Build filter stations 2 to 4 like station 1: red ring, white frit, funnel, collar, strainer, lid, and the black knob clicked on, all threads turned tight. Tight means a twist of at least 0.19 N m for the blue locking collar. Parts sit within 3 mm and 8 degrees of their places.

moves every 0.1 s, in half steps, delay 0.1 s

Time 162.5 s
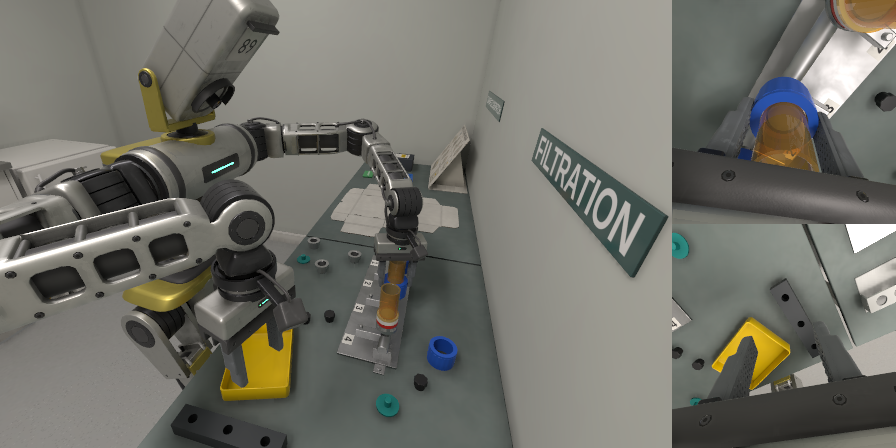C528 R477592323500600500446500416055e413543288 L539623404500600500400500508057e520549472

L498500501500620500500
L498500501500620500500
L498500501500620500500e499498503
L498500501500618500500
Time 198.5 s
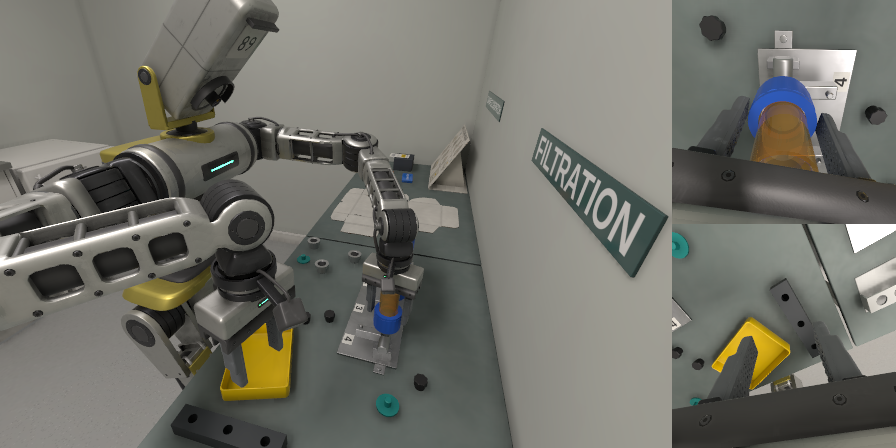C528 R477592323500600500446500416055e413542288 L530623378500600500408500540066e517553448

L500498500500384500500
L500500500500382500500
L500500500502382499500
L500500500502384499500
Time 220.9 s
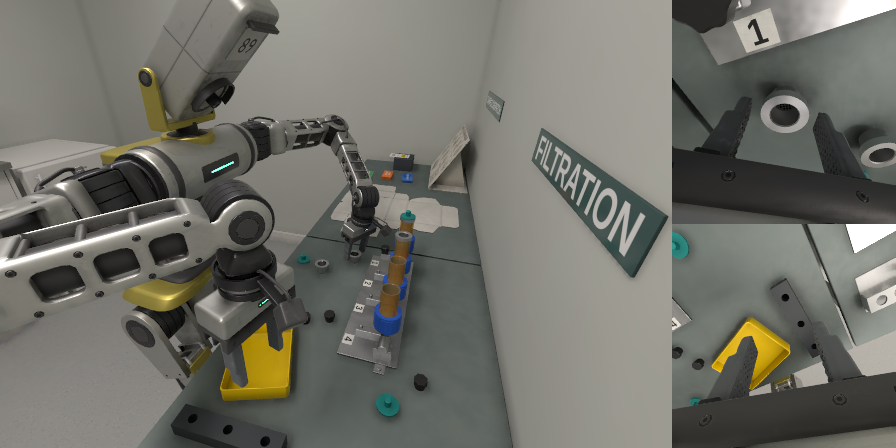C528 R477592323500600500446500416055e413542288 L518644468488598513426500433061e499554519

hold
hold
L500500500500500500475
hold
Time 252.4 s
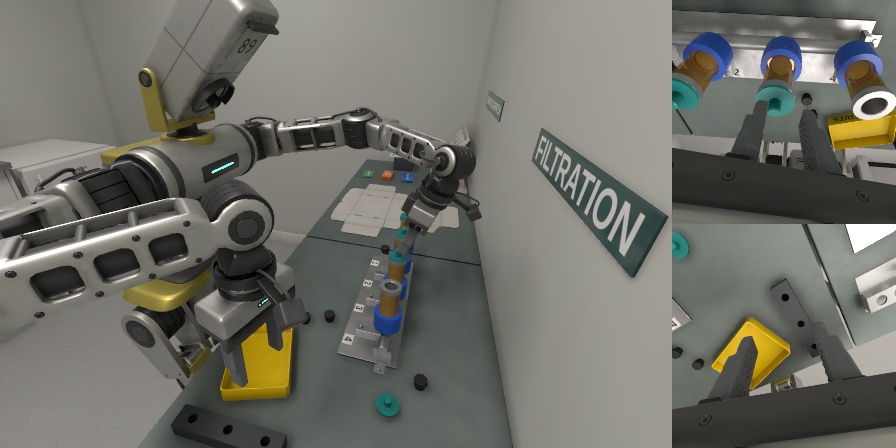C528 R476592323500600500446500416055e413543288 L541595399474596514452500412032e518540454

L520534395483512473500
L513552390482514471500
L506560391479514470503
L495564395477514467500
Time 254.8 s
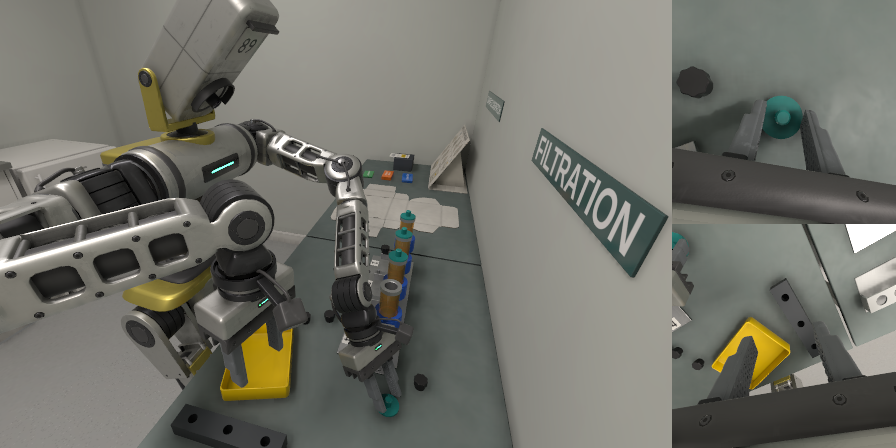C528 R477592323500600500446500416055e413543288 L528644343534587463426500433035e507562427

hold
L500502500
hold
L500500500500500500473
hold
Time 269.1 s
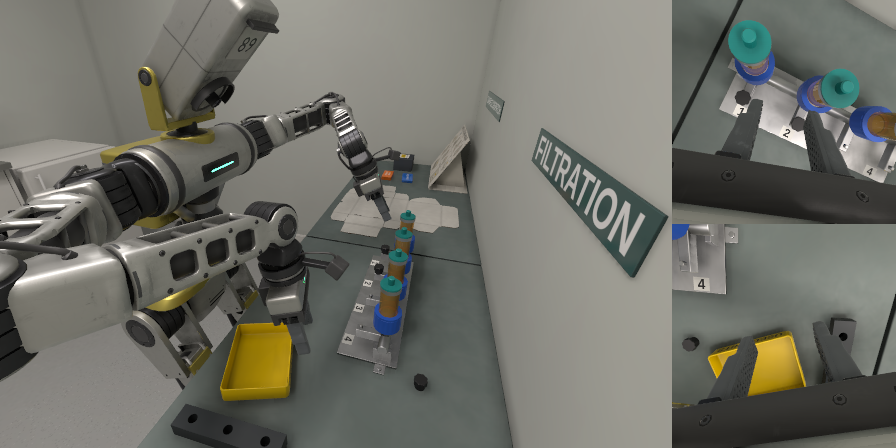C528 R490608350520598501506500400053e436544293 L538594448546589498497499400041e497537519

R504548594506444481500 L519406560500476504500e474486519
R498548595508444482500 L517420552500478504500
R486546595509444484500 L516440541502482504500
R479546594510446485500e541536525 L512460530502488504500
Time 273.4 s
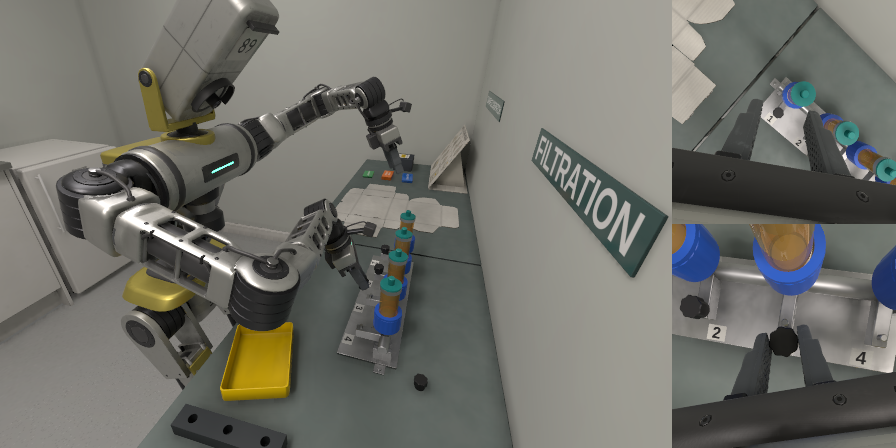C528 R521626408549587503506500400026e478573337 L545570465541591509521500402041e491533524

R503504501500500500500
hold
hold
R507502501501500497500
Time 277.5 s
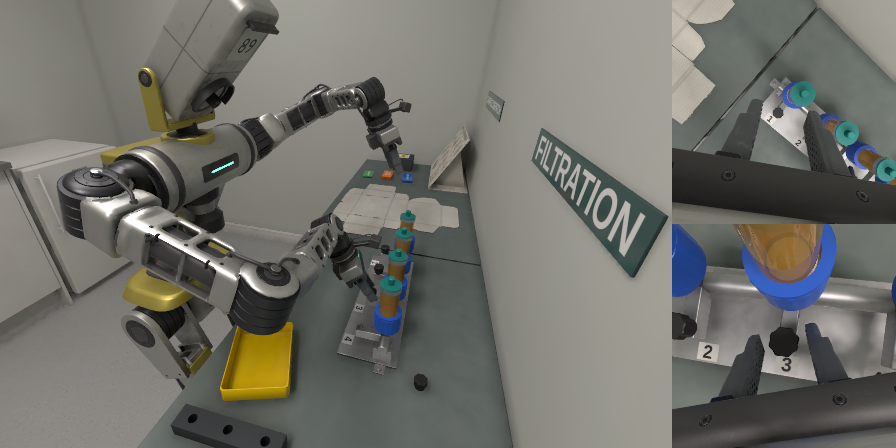C528 R526634409552585502504500400041e477577339 L545570465541591509521500402041e491533524

R475456496
R463430486500498500500
R458416473
R465414449498496501500
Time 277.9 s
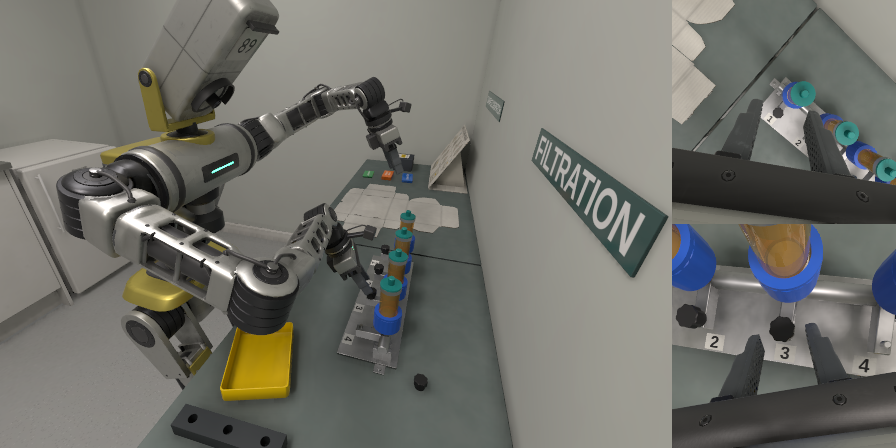C528 R521625407552585503505500400041e477573336 L545570465541591509521500402041e491533524

R476420427499494503500
R491432405499492503500
R504446391499490503500e437454402
R511456384501490502500
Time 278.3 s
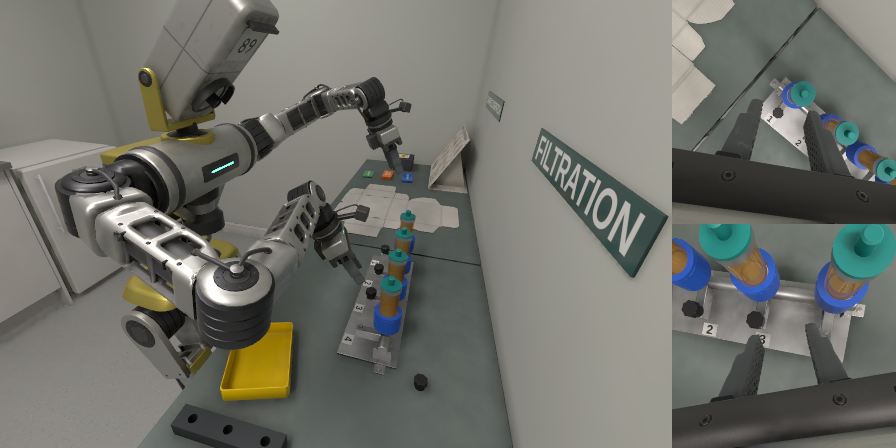C528 R516608393552586505509500400041e471564320 L545570465541591509521500402041e490533524

R516462384501490502500
R522476392499490503500
R531496403498492501500
R545528420498494501500
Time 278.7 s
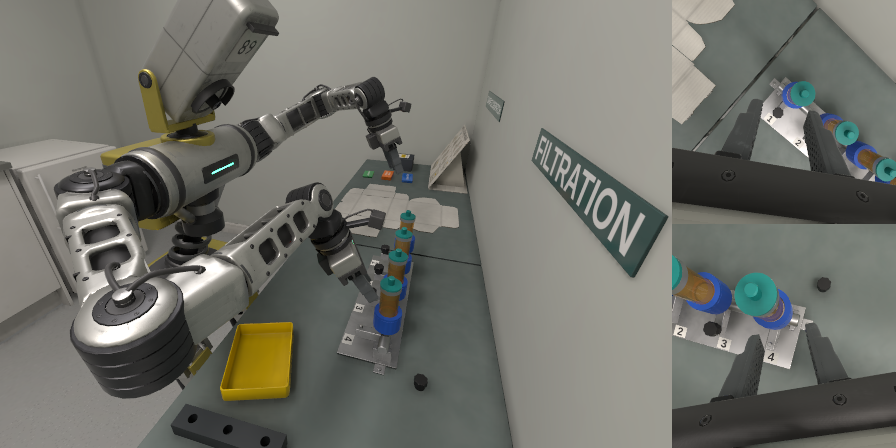C528 R520600369550586509516501401041e455558303 L545570465541591509521500402041e490533524

R556558440498494501500
R559578463
R559586479500496500500
R557592491e529534527
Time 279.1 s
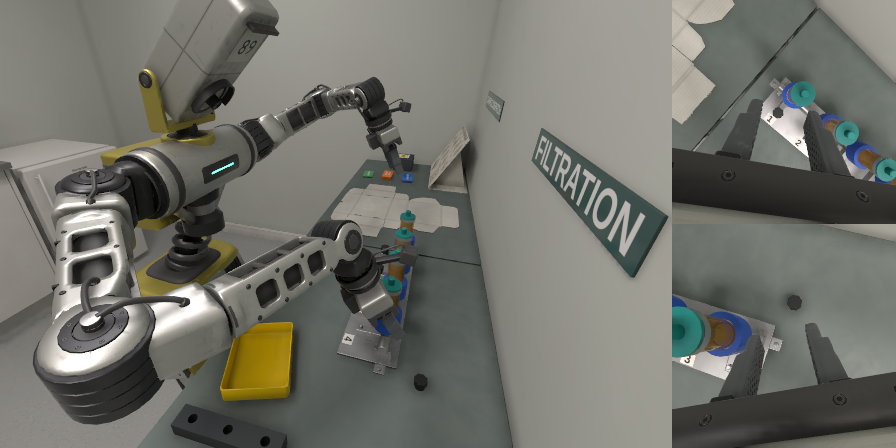C528 R531610356549587510521500402041e451562301 L545570465541591509521500402041e490533524

R555590500
R549582505
R539572508
R530554509
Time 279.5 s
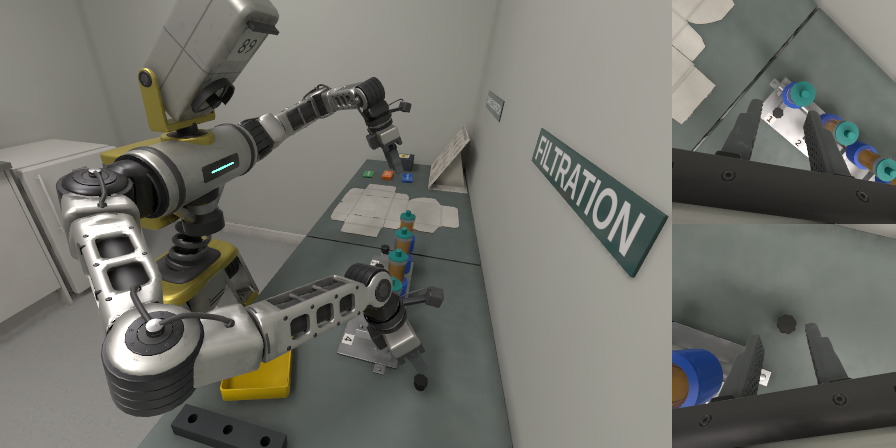C528 R542629355548587511522500402041e457570307 L545570465541591509521500402041e491533524

R520534507
R509516504
hold
hold
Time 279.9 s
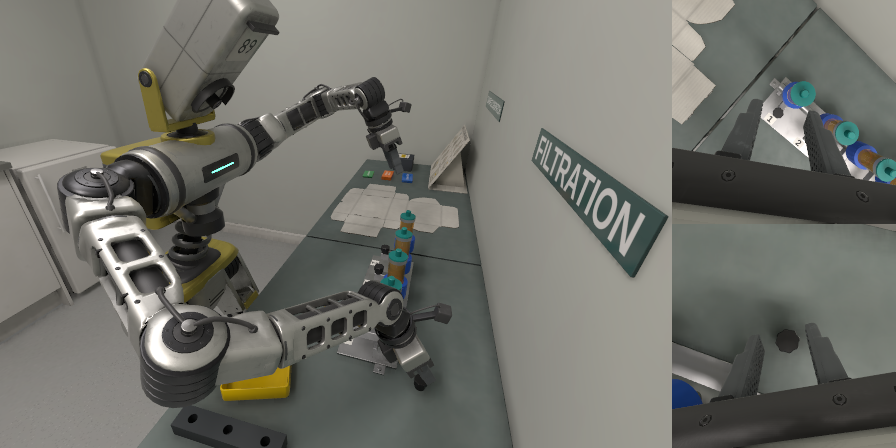C528 R547637356549587511522500402041e461574312 L545570465541591509521500402041e491533524

hold
R500514500
R499528498
R499538498
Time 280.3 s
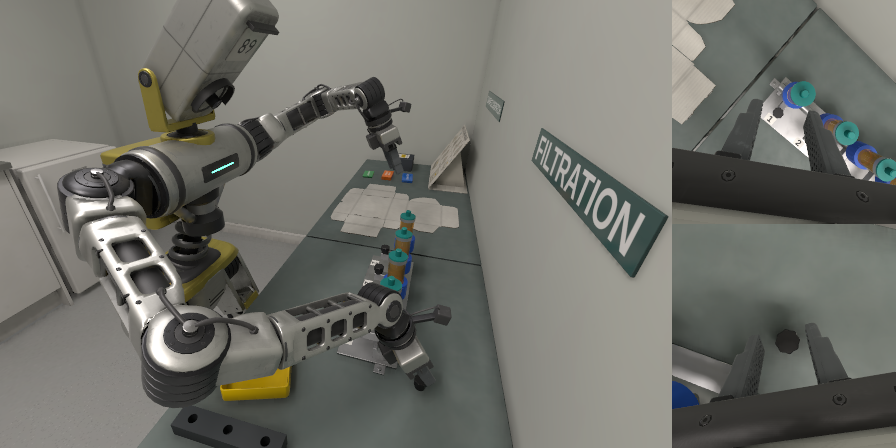C528 R547639356549587511522500402041e461575312 L545570465541591509521500402041e491533524

R500536500
R499528503
R500518500
R502510499
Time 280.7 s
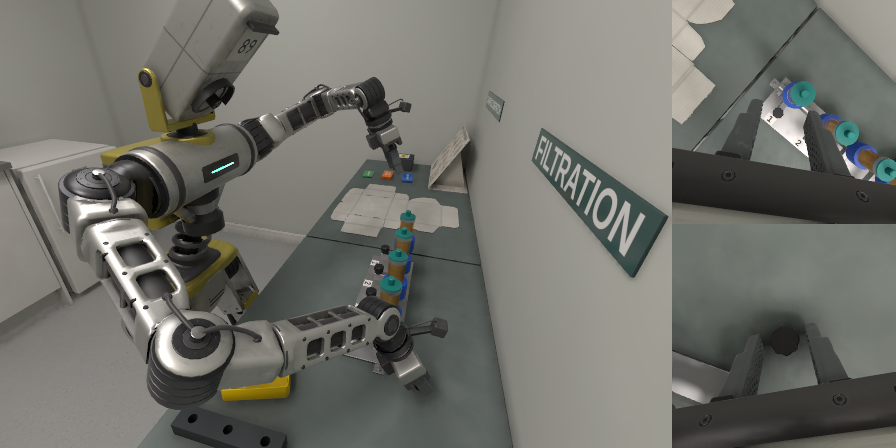C528 R547645356549587511522500402041e461578313 L545570465541591509521500402041e490533524

R500506500
hold
hold
R499500498500500500471
hold
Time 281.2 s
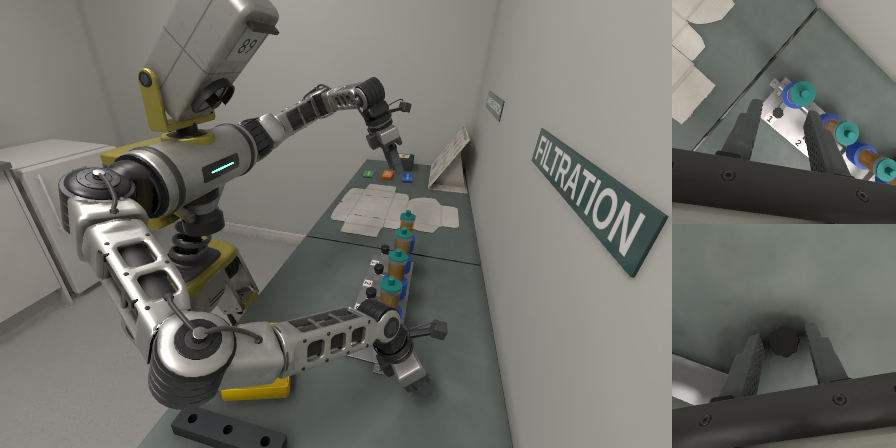C528 R547647356549587511522500402041e461579314 L545570465541591509521500402041e491533524

hold
hold
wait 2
R500476500
R500450500
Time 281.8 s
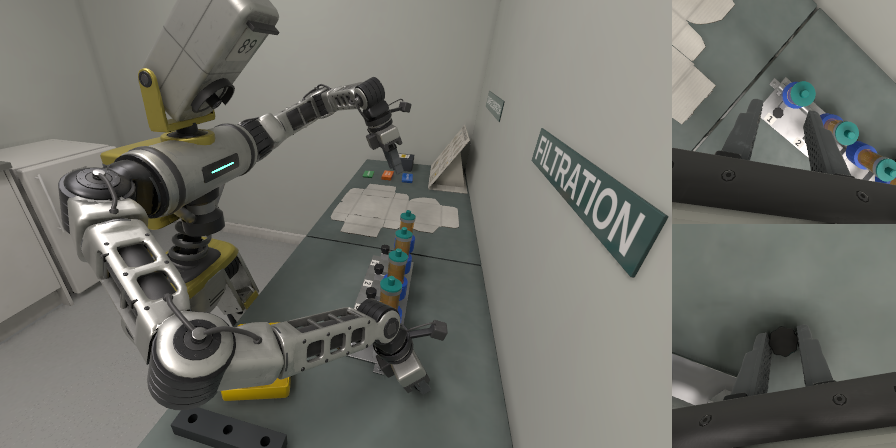C528 R546647356549587511522500402026e460579314 L545570465541591509521500402041e491533524

R499416503
R494396506
R490382510500502500500e500440479
R484380516
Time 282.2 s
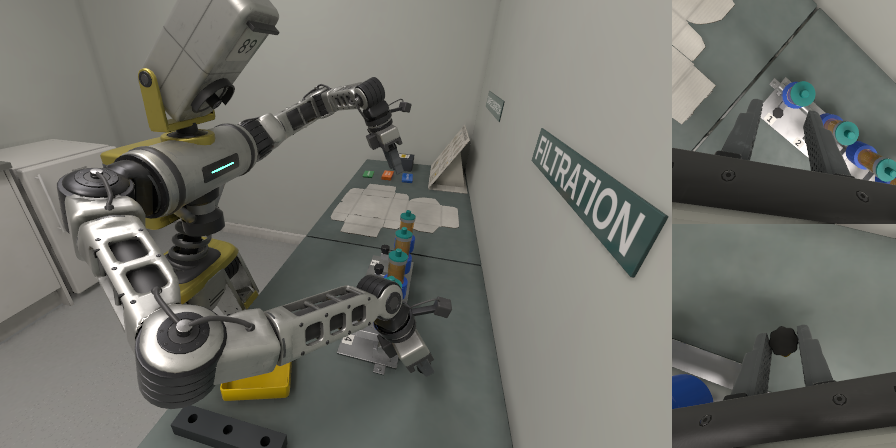C528 R546631356549587511522500402026e460572310 L545570465541591509521500402041e491533524

R476382522500504500500
R465386531500506500500
R451394540500508500500
R439406552499510503500
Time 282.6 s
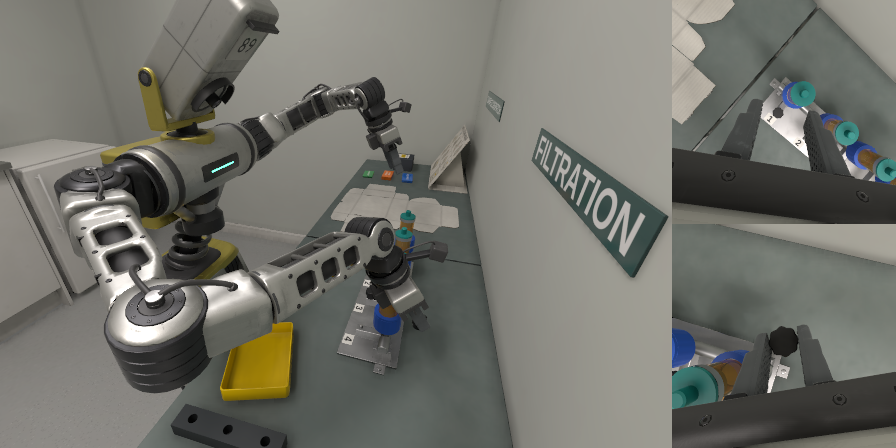C528 R541606361550586509519500402026e460560307 L545570465541591509521500402041e491533524

R430424559499512503500
R427442563501512502500e516462512 Le500502500
R434482559500510500500
R444522551500508500500
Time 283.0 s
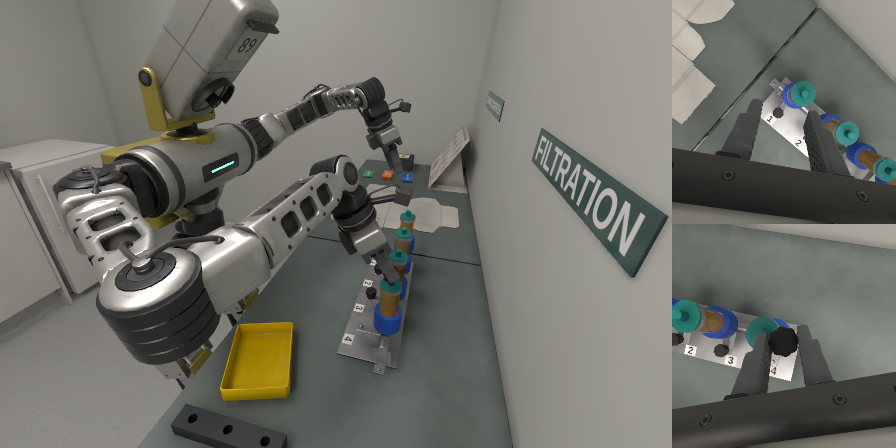C528 R526589372550587505511500401026e462551308 L545570465541591509521500402041e491533524

R456566540501506502500
R467594527501506502500
R478608519
R486608512
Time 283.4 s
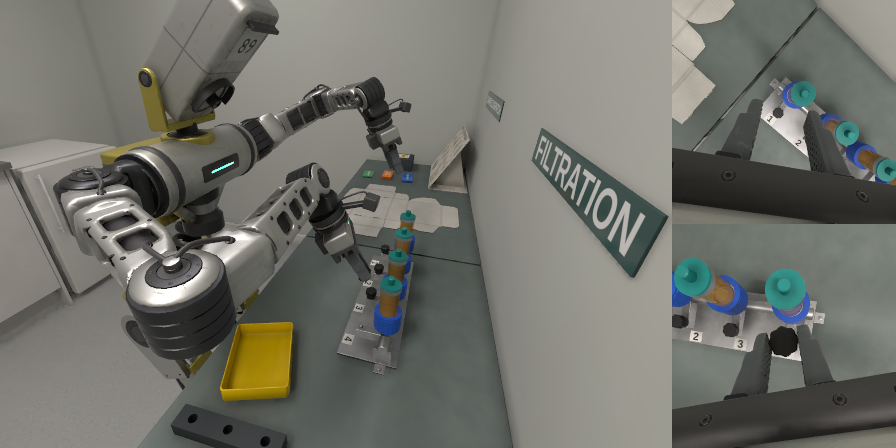C528 R516600380550587502505500400026e465557311 L545570465541591509521500402041e491533524

R492600507e495552507
R496588502e494542506
R498566501e496530505
R500544500
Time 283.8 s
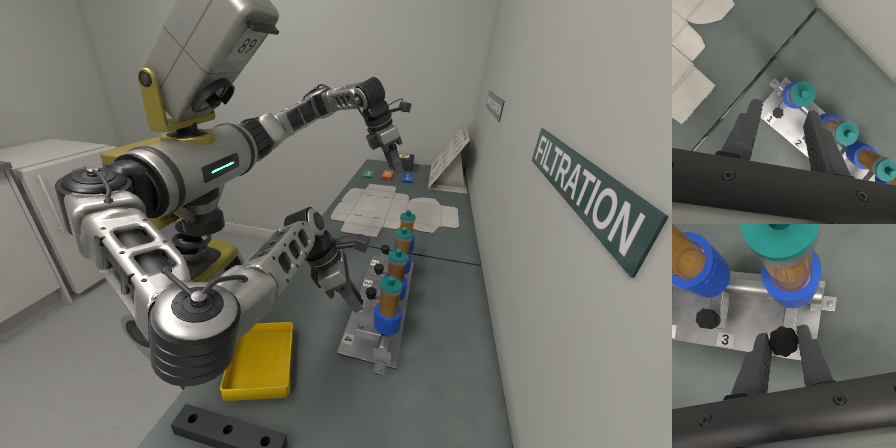C528 R514621382549587502505500400026e464568313 L545570465541591509521500402041e491533524

R500520500
hold
hold
R509502500
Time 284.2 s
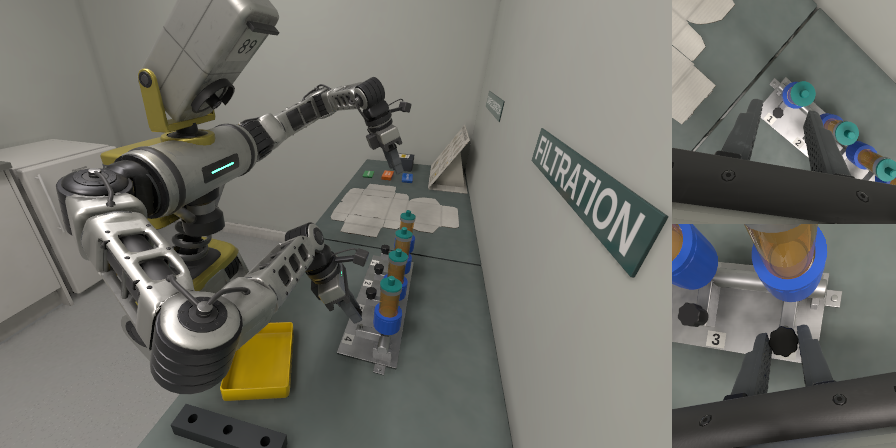C528 R514627382549587502505500400026e464571313 L545570465541591509521500402041e491533524

R516506500
R516508500
R512510500
R507512501
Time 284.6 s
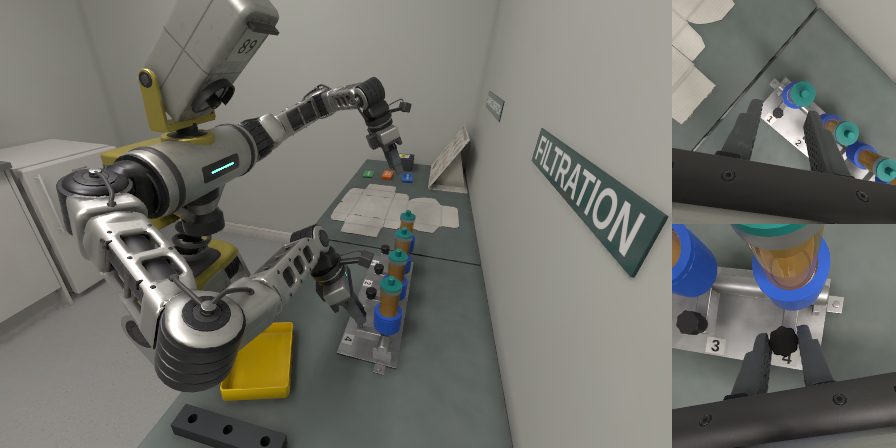C528 R517628382549587502505500400026e464571314 L545570465541591509521500402041e491533524

R503514501
R500518500
R500524500
R500526500
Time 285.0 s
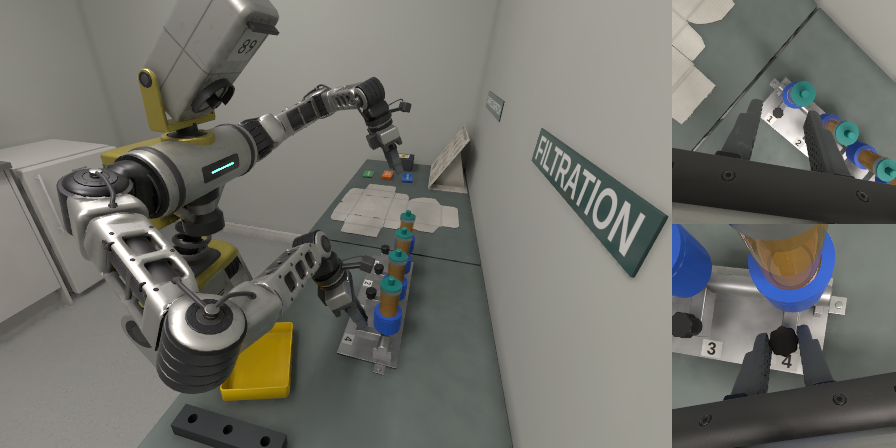C528 R518632382549587502505500400026e464573315 L545570465541591509521500402041e491533524

R500526500
R499526498
R499534498
R500534500
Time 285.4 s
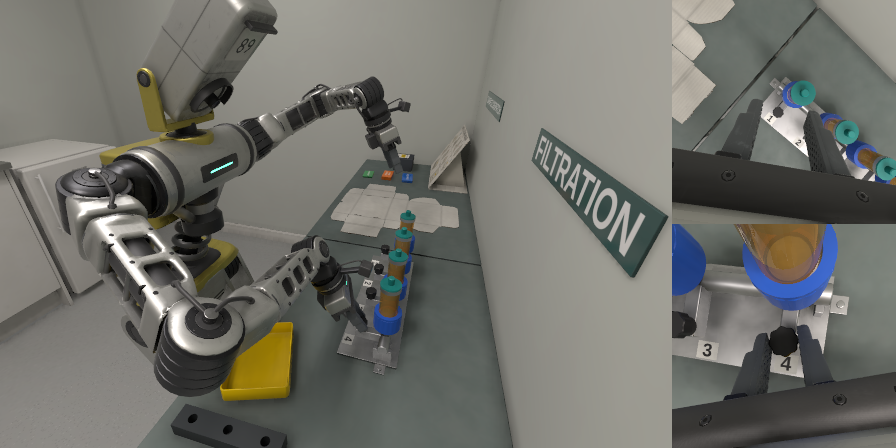C528 R518634382551586502505500400026e464575315 L544570465542591509521500402041e491533524

R500532500500502504500
R500524500
R500514500
R500508500
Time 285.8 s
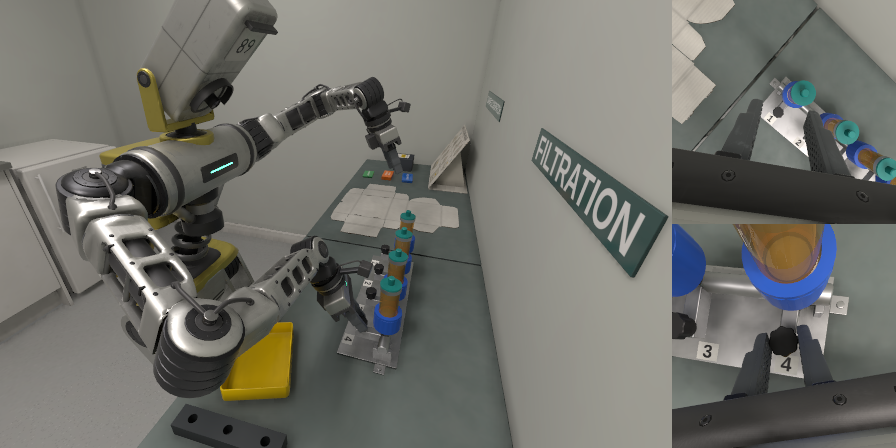C528 R518634382552586502504500400026e463575315 L544570465541591509521500402041e491533524

R500504500
R500502500
hold
hold
R500498500
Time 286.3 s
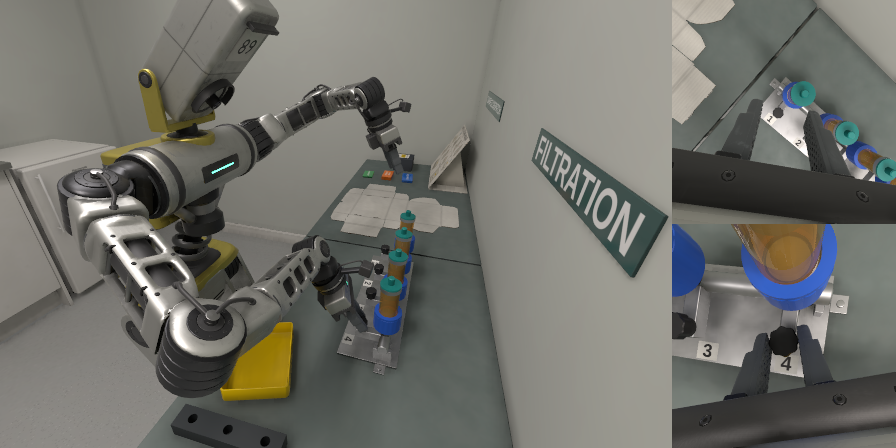C528 R518634382550586502504500400026e464575315 L545570465541591509521500402041e491533524

R500496500
hold
hold
R500500500
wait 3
R500500500500500500515
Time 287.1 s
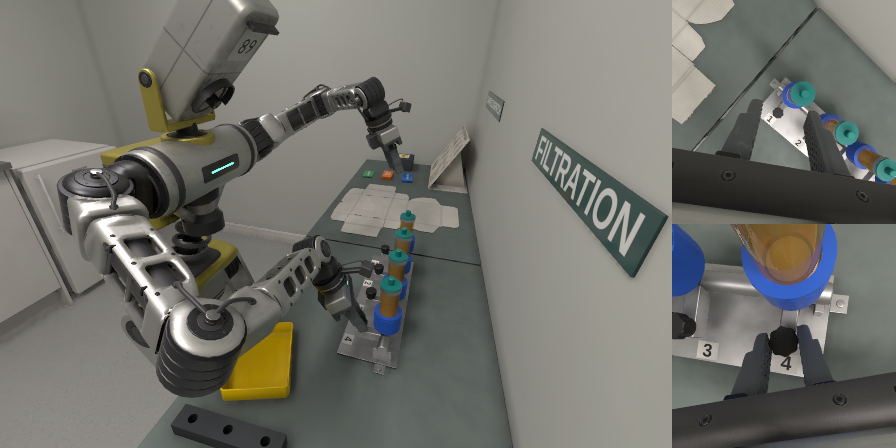C528 R518634382550587502504500400026e464575315 L545570465541591509521500402041e491533524

hold
hold
hold
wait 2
R487480498
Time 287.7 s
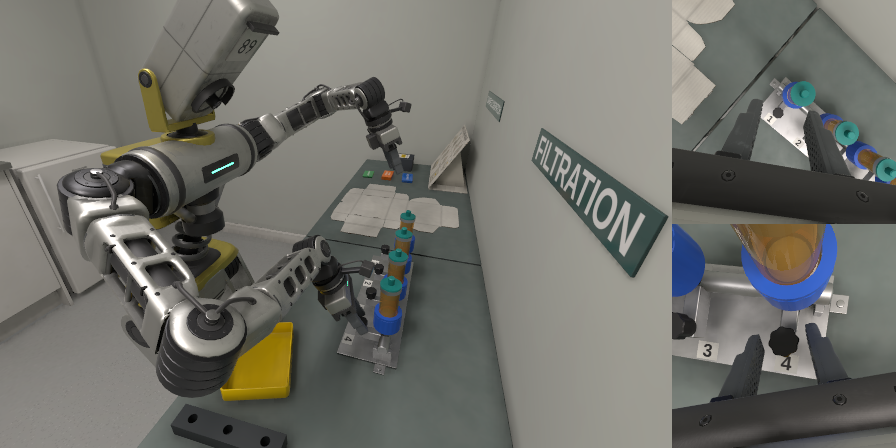C528 R518634382550587502504500400041e464575315 L545570465541591509521500402041e491533524

R474458494499502503500
R457442476500508509500
R443436458502516515500
R435440440502524520500
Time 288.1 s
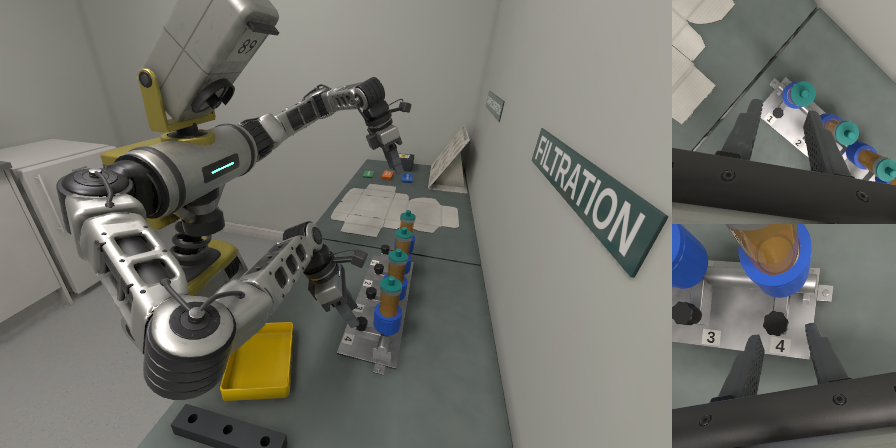C528 R511624379546589500500500400041e462571312 L545570465541591509521500402041e491533524

R431446428502530524539e459458454
R431454421504532528500
R432456419505534529500
R431458417507534530500
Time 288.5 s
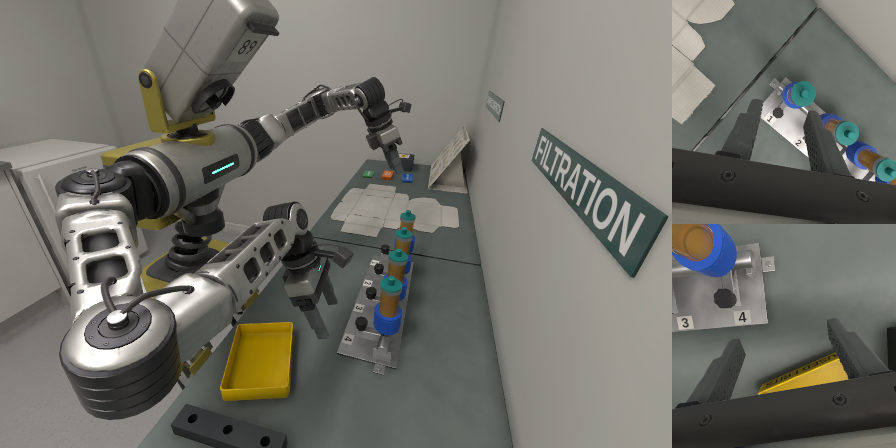C528 R497613364530595494479500402080e453563302 L545570465541591509521500402041e491534524

R431460417509534529500
R434464422510534526500
R438470429511532524500
R449484441511526519500
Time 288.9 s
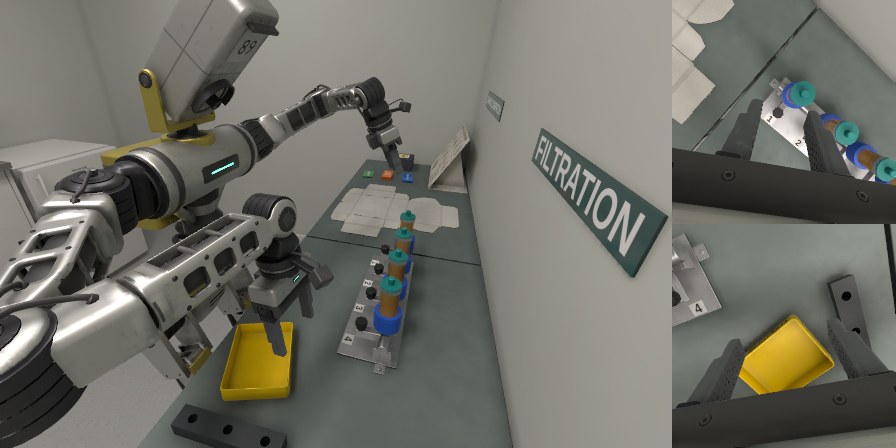C528 R482604345508600497454501411080e433557291 L545570465541591509521500402041e491534524

R461500455509520516500
R478514473503512510500
R491522489500504504500
hold
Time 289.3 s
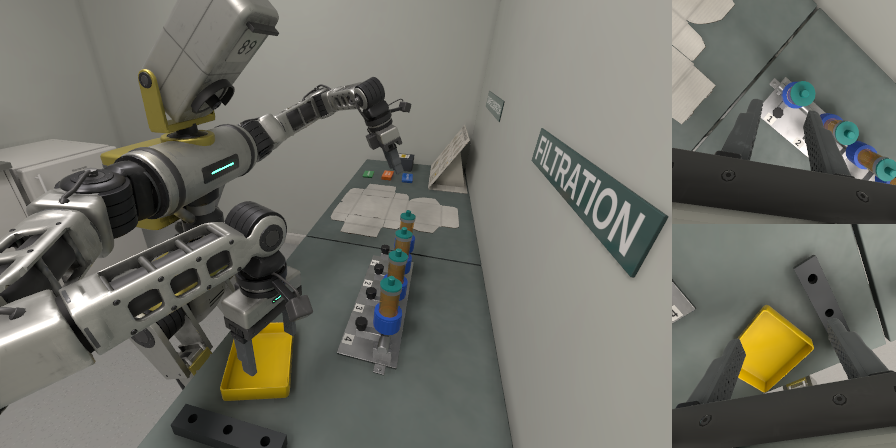C528 R476605339500600500445500416080e425557289 L545570465541591509521500402041e491534524

R500506500
hold
hold
hold
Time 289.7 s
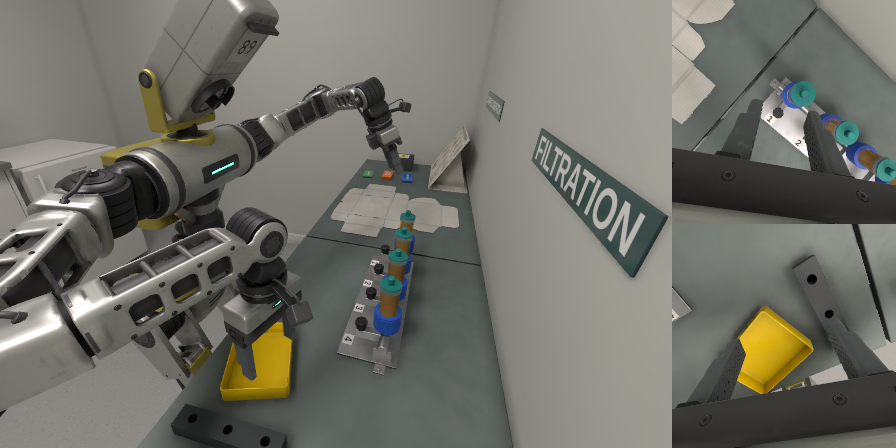C528 R476607339500600500446500416080e424557289 L545570465541591509521500402041e491534524

hold
hold
hold
hold
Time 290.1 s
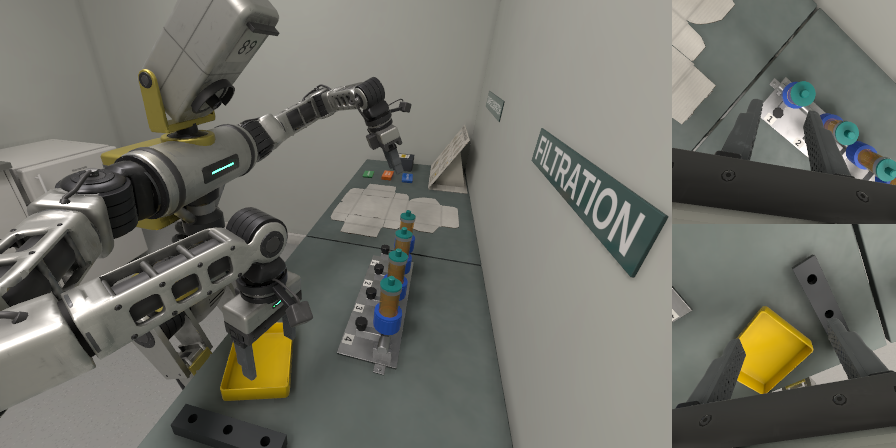C528 R476607339500600500446500416080e424557289 L545570465541591509521500402041e491534524

done
